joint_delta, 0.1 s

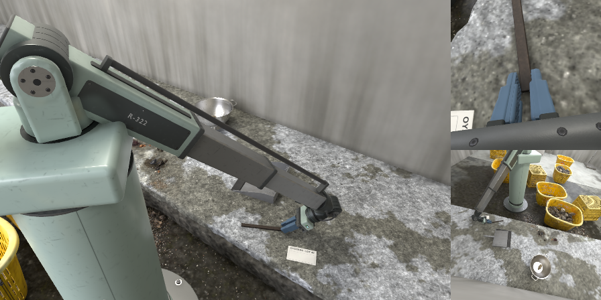R joints 76 48 280 285 21 -92 24, 277 -610 19, 19 72 -67, 96 -29 -4, 15. Camera -584 -273 1119, 79 -9 -61, -13 -99 -2

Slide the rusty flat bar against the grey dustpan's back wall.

R506503503503502499497485
